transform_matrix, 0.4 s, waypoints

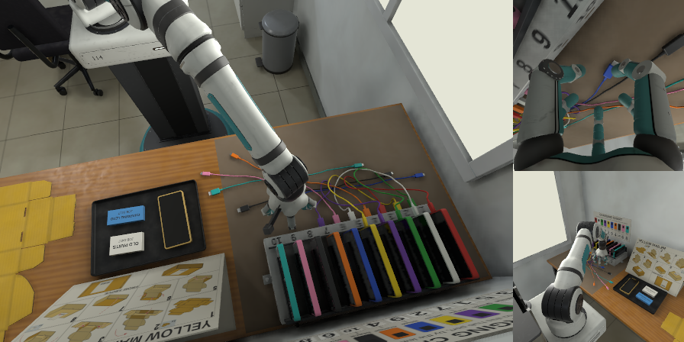R 638 401 874, -3 12 -99, -100 7 4, 73, tips 0 -44 147, 42 -14 146, 26 36 146, -26 36 146, -42 -14 146. Base. Camera 822 288 1599, -38 6 -92, 19 98 -2
matrix: -0.075 -0.997 -0.028 0.638 -0.990 0.071 0.120 0.401 -0.117 0.037 -0.992 0.874; gripper: 0.073; thumb: 0.000 -0.044 0.147; index: 0.042 -0.014 0.146; middle: 0.026 0.036 0.146; ring: -0.026 0.036 0.146; little: -0.042 -0.014 0.146
base: 0.000 0.000 0.000

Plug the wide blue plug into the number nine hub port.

matrix: 0.085 -0.995 -0.051 0.627 -0.990 -0.090 0.110 0.398 -0.114 0.041 -0.993 0.849; gripper: 0.074; middle: 0.026 0.037 0.146; ring: -0.027 0.037 0.146; little: -0.043 -0.014 0.146
